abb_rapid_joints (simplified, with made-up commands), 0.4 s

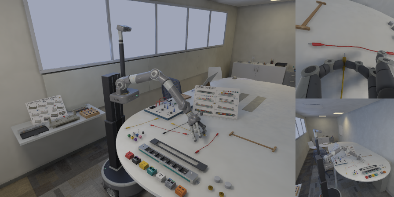R joints -12 68 -26 67 23 3 87, 947 -93 27, 72 -25 -65, -22 -97 13, 4, tips 0 -16 159, 30 103 173, 0 11 161, -30 96 176. Torso joints 973. Base. Camera 1250 -1362 798, -51 79 -35, 84 54 -2
MoveAbsJ [-11.9,67.7,-25.6,66.8,22.5,2.7,87.3], v10, fine, tool0;
g_MoveTo 3.7;
Set_thumb [0.0,-15.8,158.9];
Set_index [30.3,103.1,173.4];
Set_middle [0.0,11.2,160.8];
Set_ring [-30.3,96.1,175.6];
Set_torso [972.6];
Set_base [0.0,0.0,0.0];

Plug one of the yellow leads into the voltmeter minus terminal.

MoveAbsJ [-13.4,63.2,-25.9,71.0,20.0,3.6,84.2], v100, fine, tool0;
g_MoveTo 0.0;
Set_thumb [0.0,-7.9,153.9];
Set_index [30.3,106.0,171.4];
Set_middle [0.0,-1.9,152.9];
Set_ring [-30.3,91.5,177.8];
